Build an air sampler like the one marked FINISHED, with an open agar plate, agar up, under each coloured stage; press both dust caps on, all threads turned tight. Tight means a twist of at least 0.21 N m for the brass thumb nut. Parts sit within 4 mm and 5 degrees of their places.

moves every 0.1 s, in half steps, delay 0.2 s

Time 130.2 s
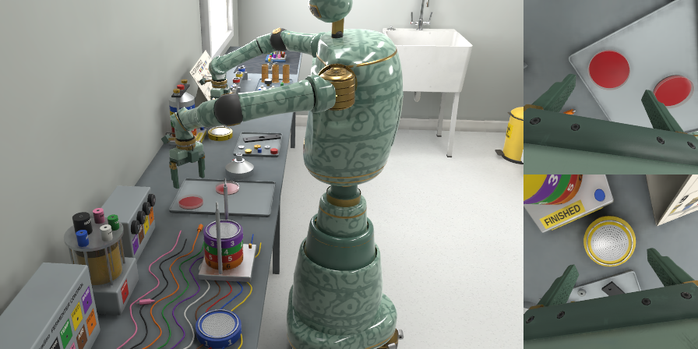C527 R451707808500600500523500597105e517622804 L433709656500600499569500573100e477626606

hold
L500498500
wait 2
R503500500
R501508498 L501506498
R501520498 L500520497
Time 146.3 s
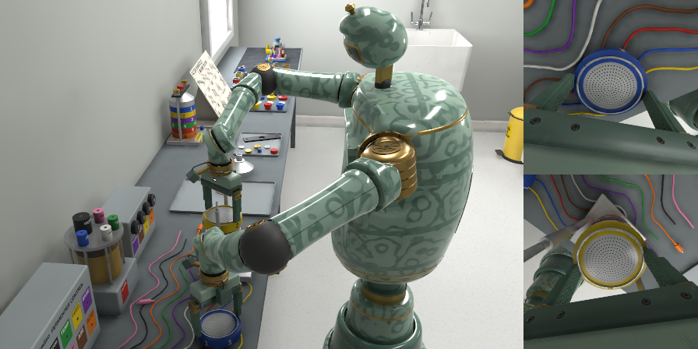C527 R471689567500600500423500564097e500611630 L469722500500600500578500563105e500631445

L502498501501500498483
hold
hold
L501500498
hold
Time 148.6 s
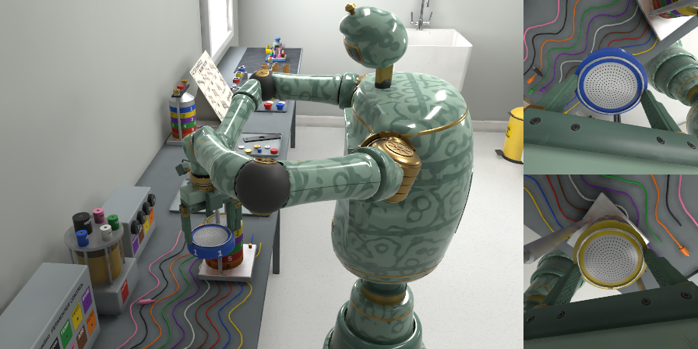C527 R471695567500600500423500564097e499615629 L467664512500600500585500552096e499601447

L499482504500502500500
hold
hold
hold
R500498500500500500510
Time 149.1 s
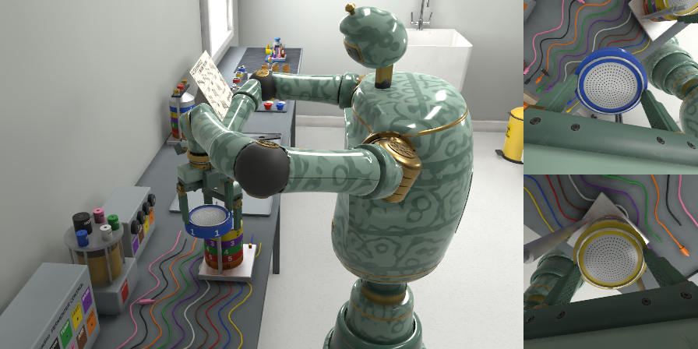C527 R471695567500600500423500564097e499615629 L466655514500600500587500550096e499596450

R500498500500500500508
L502498501
hold
R501498498
R503486500
R503470500
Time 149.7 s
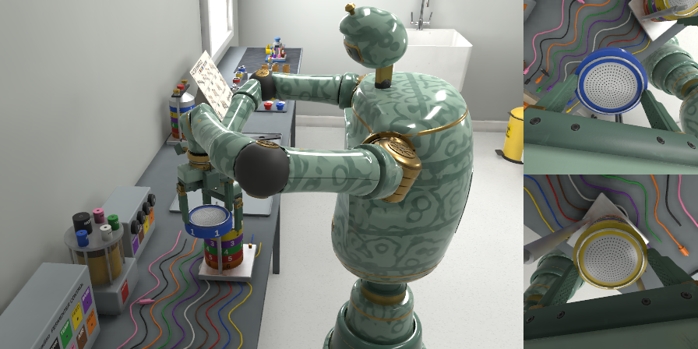C527 R471695567500600500423500564105e499615629 L466655515500600500587500550096e499596450

R502444501
R500420500
R501402498
R503396502500500500496
R503408517500504500500
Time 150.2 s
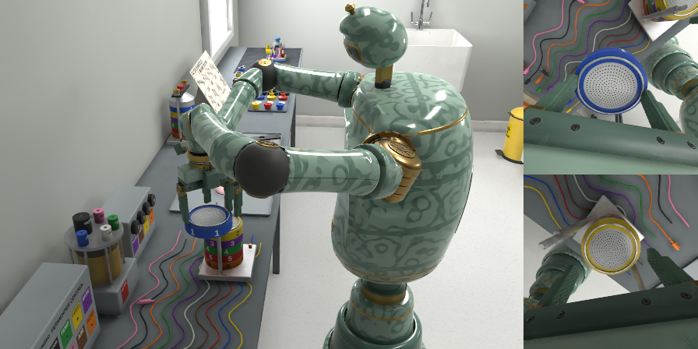C527 R471681567500600500423500564105e500608630 L466655515500600500587500550096e499596450

R501428536498510499500
R497456565498522499500
R494482590501532498500
R495496605501536498500e538484570
R494500610500536500500e541494572
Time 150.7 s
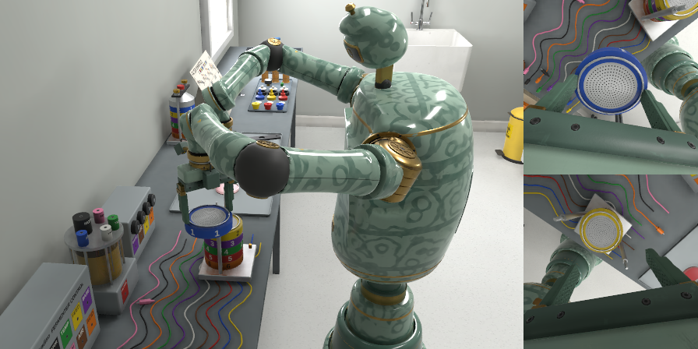C527 R471662577499600499432500573101e505595638 L466655514500600500587500550096e499596450

R496506611500536500500e544502572 Le500494503
R496512611501536498500
R494518607501538498500
R494528607500540500500
R495538605500540500500
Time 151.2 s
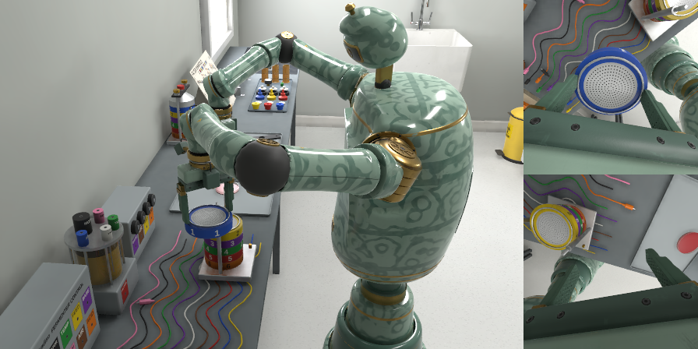C527 R469664606500600499460501592101e516594657 L466655515500600500587500550096e499595450

R494544602503540500500
R495546598503540500500
R495548598500538500500
R495548598500538500500
R497548599502538501500
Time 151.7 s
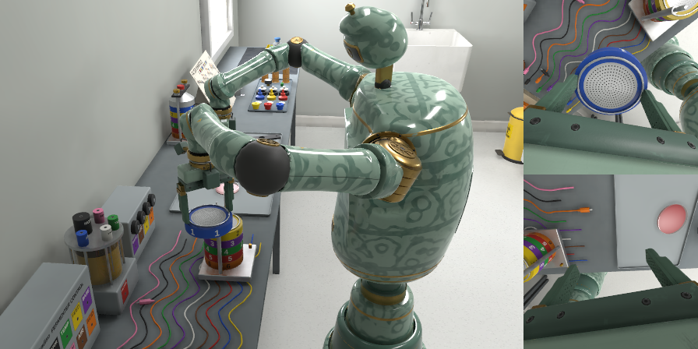C527 R467675633500600500496500600101e526601670 L466655515500600500587500550096e499595450

R496548596502538501500
R495550598500536500500
R495550598500538500500e508526509
R494546592502536501500e500520503
R495538581502532501500
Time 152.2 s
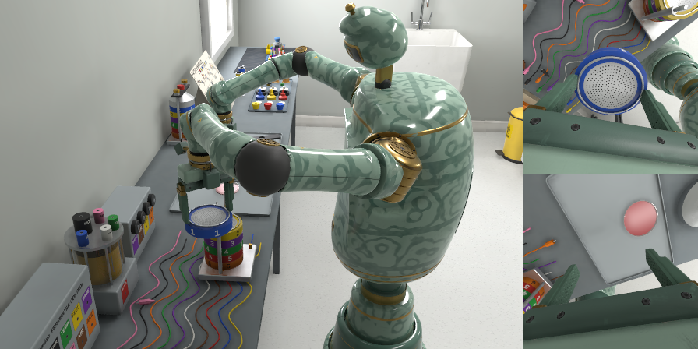C527 R466689660500600499530500595101e532609676 L466655515500600500587500550096e499595450

R497534565502526501500
R498540550502524501500
R497550538500522500500
R496562522499524502500
R498570509502524501500
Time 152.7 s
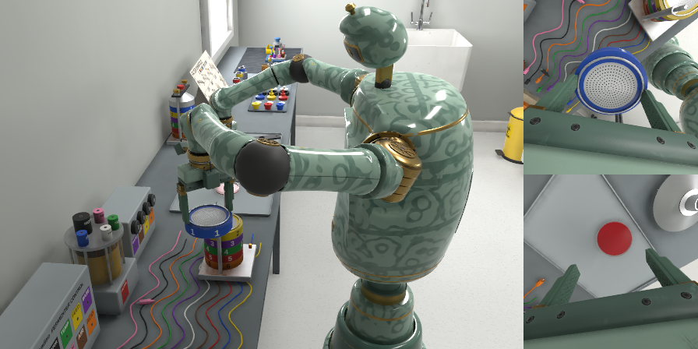C527 R465700678500600500555500583101e532616676 L466655515500600500587500550096e499595450

R502556501502520501500
R501536498502514501500
R501516498
hold
R501500498
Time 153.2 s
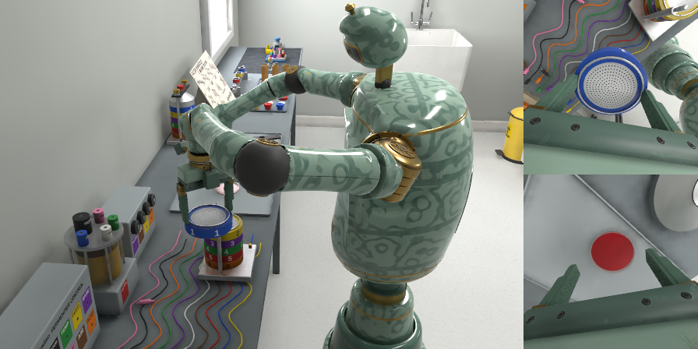C527 R464714680500600500569500573101e528624673 L466655515500600500587500550096e499595450

hold
hold
R503508500
R505520496
R509534494
R510542493
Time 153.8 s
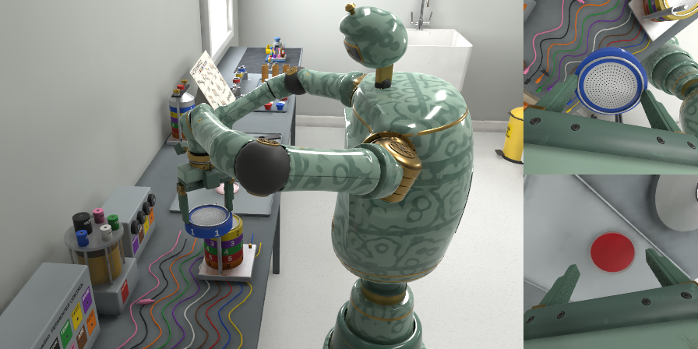C527 R465716680500600500569500573101e528625673 L466655515500600500587500550096e499595450

R509540494
R507530498
R503522500e492510491
R500518500
R500510500
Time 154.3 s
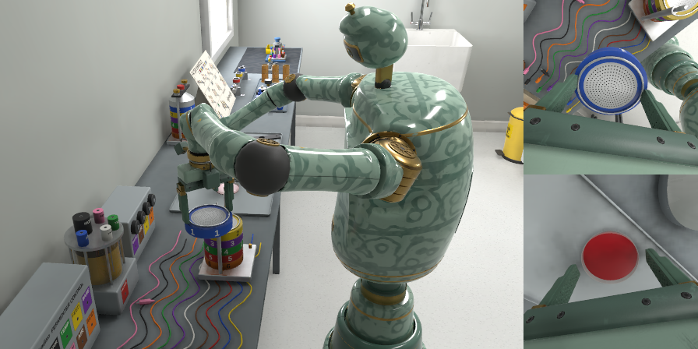C527 R467726678500600500569500573101e527630671 L466655515500600500587500550096e499595450

hold
hold
R500498500500500500483
hold
hold
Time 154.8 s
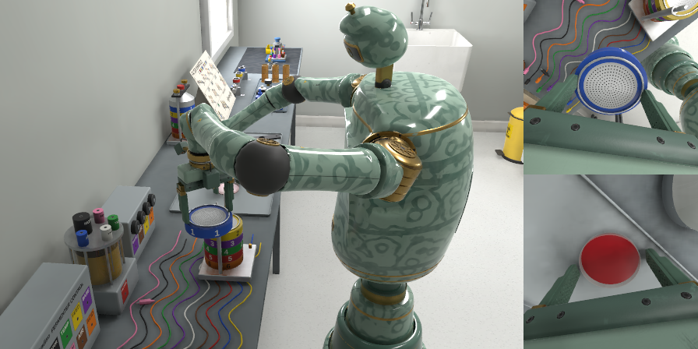C527 R467728678500600500569500573101e526631670 L466655515500600500587500550096e499595450

hold
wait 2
R503486500
R501470498500498500500
R502444494500494500500
R501422486500490500500
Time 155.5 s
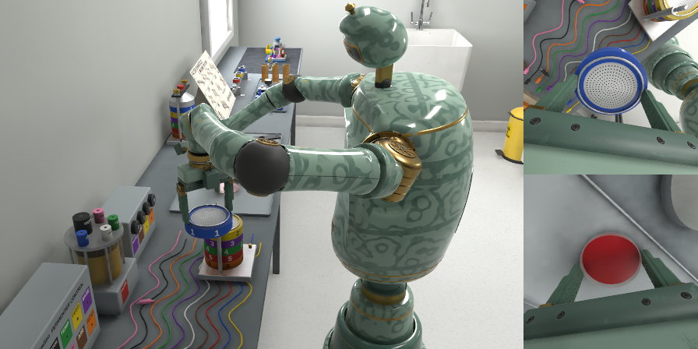C527 R467726678500600500569500573086e526631670 L466655515500600500587500550096e499595450

R502408470500478500500
R503406455498468499500e521446518
R503408438498464499500e516448512
R503416428500466500500e511452505
R505424419500462500500e503458500
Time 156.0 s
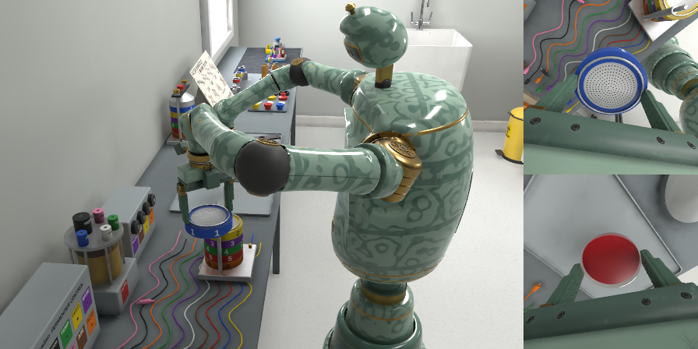C527 R467704671500600500554500584086e531618676 L466655515500600500587500550096e499595450

R507432413498458499500
R506438408500456497500
R504440406500460500500
R504440404500462500500
R504440406498462499500
